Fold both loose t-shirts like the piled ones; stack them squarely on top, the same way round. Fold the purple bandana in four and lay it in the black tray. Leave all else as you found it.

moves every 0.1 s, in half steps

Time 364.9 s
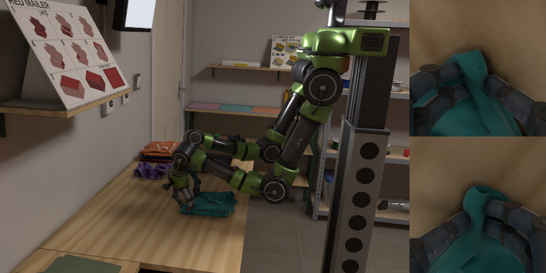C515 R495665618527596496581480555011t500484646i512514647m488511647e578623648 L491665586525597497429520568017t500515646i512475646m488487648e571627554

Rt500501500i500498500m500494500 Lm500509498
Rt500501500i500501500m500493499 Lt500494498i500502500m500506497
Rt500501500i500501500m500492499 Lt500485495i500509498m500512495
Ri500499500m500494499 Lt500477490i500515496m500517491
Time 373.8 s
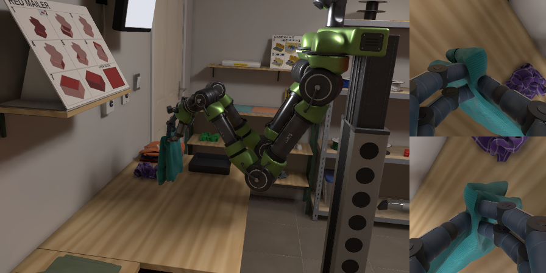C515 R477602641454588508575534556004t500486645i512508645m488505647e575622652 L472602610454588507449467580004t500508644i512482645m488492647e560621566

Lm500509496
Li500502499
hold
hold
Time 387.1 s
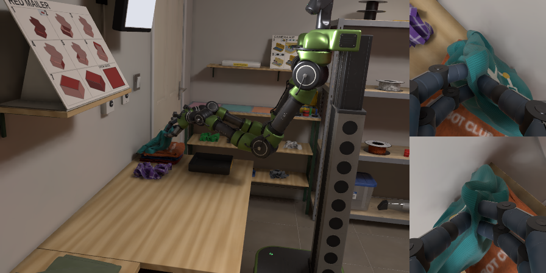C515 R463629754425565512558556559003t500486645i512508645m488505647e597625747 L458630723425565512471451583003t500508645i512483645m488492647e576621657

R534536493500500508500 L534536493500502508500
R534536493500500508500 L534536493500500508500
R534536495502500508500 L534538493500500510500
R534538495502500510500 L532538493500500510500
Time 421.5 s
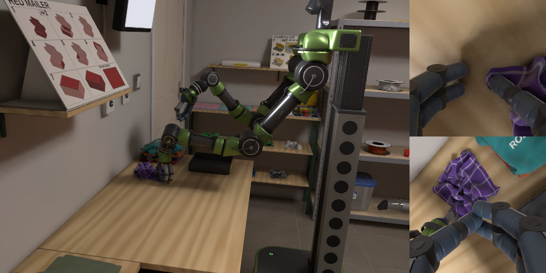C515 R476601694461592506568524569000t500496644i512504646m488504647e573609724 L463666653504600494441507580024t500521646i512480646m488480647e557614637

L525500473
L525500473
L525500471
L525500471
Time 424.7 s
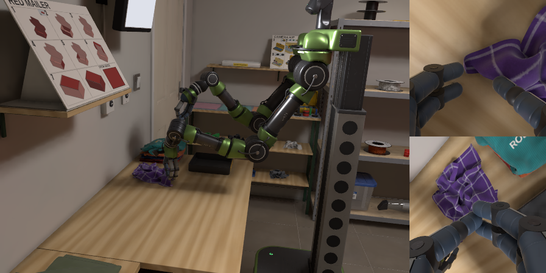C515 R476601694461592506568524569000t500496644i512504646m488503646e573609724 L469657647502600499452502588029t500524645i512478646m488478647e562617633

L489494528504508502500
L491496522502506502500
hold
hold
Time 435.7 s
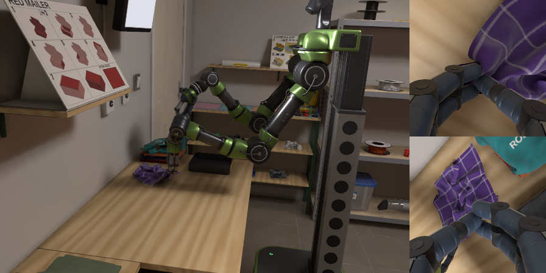C515 R476601694461592506568524569000t500495644i512503646m488503647e573609724 L471650645494600501463497593000t500507646i512495647m488495647e564618632

L528454483502500506500
L531450481502500506500
L533448481502500506500
L533448481
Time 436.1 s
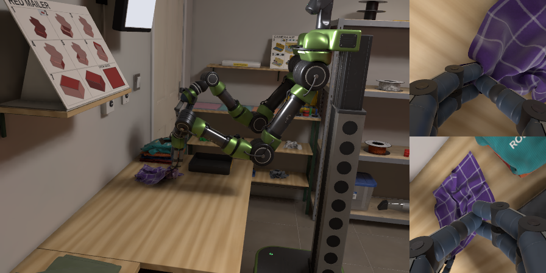C515 R476601694461592506568524569000t500495644i512503646m488503647e573609724 L475643642490599502463495593000t500507646i512495647m488495647e567620630

L533448481500498506500
L533450479500498506500
L533450479500500506500
L533448479502500506500
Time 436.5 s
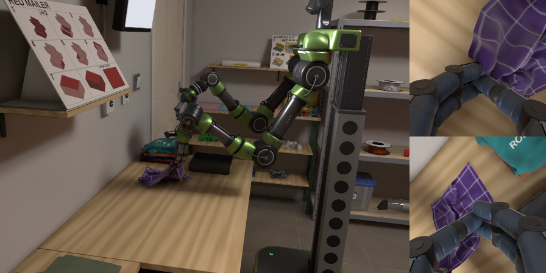C515 R476601694461592506568524569000t500495644i512503646m488503647e573609724 L480635639487599502463493592000t500507646i512495647m488495647e570621629

L533448481
L531452481502500504500
L526456485500500504500
L522466489500500504500
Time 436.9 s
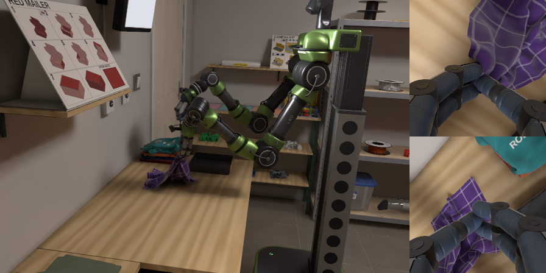C515 R476601694461592506568524569000t500495644i512503646m488503647e573609724 L484628636484599503463492592000t500507646i512495647m488495647e571622628

L518474490
L512482494500500502500
hold
hold
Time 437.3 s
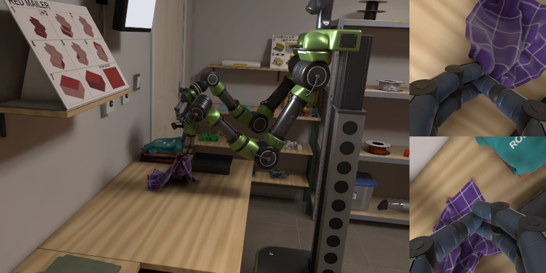C515 R476601694461592506568524569000t500495644i512503646m488503647e573609724 L486625635483599503463491592000t500507646i512495647m488495647e571622627

hold
hold
hold
hold
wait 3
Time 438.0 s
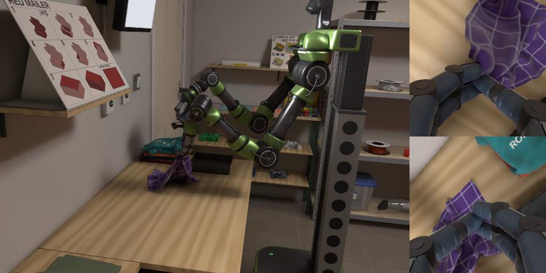C515 R476601694461592506568524569000t500495644i512503646m488503647e573609724 L486625635483599503463491592000t500507646i512495647m488495647e571622627

B500504500
B500514500
B499528500
B499541500
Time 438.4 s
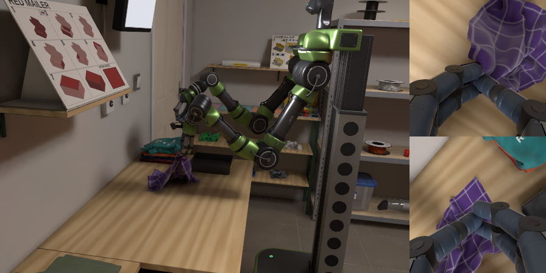C515 R475601688460592505568525569000t500495644i512503646m488503647e572609718 L485624628483599502463492593000t500507646i512495647m488495647e571622621

B499550499
B499553499
B499550500
B500542500
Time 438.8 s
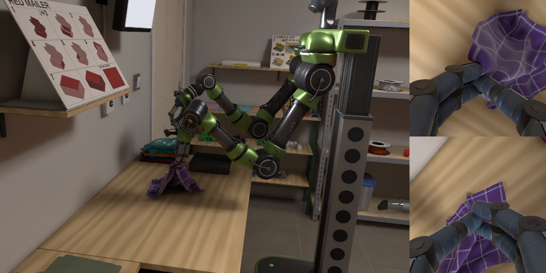C515 R471601664461592507568524570000t500495644i512503646m488503647e569609696 L481625604483599503463491592000t500507646i512495647m488495647e567622600

B500530500
B500515500
hold
hold
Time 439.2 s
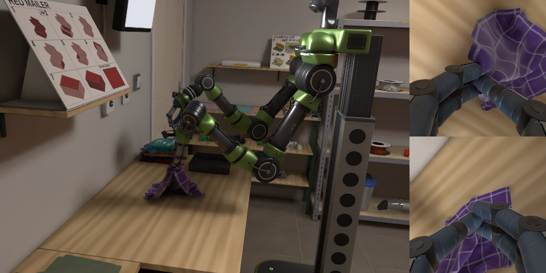C515 R470601660461592506568524569000t500495644i512503646m488503647e568610689 L480625600483599503463491593000t500507646i512495647m488495647e566622592

hold
hold
hold
hold
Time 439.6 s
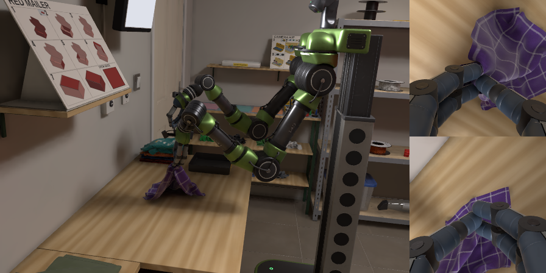C515 R470601659461592506568524569000t500495644i512503646m488503647e568609689 L480625600483599503463491592000t500507646i512495647m488495647e566622592

hold
hold
hold
hold
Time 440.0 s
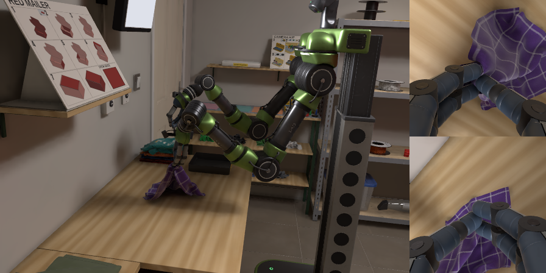C515 R470601660461592506568525569000t500495644i512503646m488503647e568609689 L480625600483599503463491592000t500507646i512495647m488495647e566622592

hold
hold
hold
hold
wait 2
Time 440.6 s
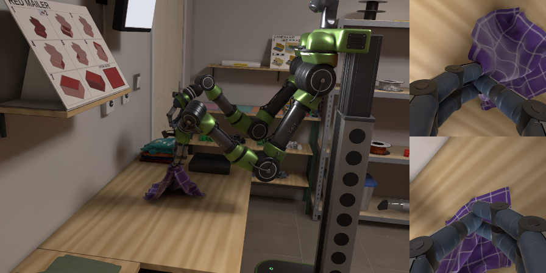C515 R470601660461592506568524569000t500495644i512503646m488503647e568609689 L480625600483599503463491592000t500507646i512495647m488495647e566622592

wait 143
R508502496 L502498500
R514508492500500498500t500497500i500502500m500503499
R522518485500500496500t500489501i500511500m500511500
R529526481498500492500t500483501i500512500m500512500 L500500498
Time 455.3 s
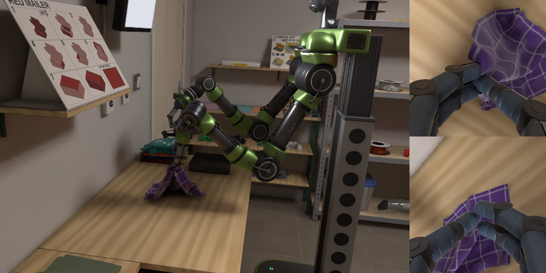C515 R472603658462592506568524569002t500489645i512508646m488509646e569610688 L480625600483599503463491592000t500507646i512495647m488495647e566622592

R537534473498498490500t500485501i500515501m500515501
R541540469498498490500 L498502496500498500500
R545544467498498490500t500497500 L498504496
R545546467498500488500i500503500 L498504494500498498500
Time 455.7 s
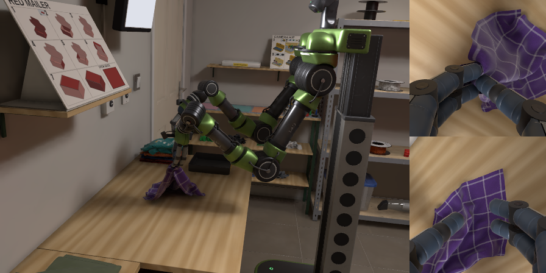C515 R478609653467594505569520570026t500478645i512520647m488521647e572613687 L480626599483599503462491592000t500507646i512495647m488495647e566622592

R543548465498498488500 L496506494
R543550465498498488500 L496506492
R541550465498498488500 L496508492500498498500
R541550465498498488500 L496508490
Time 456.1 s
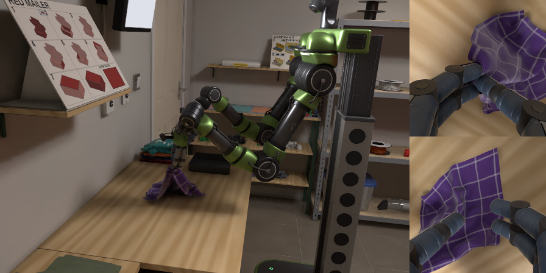C515 R485617647473596504569516570026t500478645i512521647m488521647e577615686 L479627597484599503462492592000t500507646i512495647m488495647e565622591

R539552465498498488500 L494510490
R539552465498498488500 L494510490498498498500
R539554465498498488500 L494510490
R537554465498498488500 L494510490498496498500
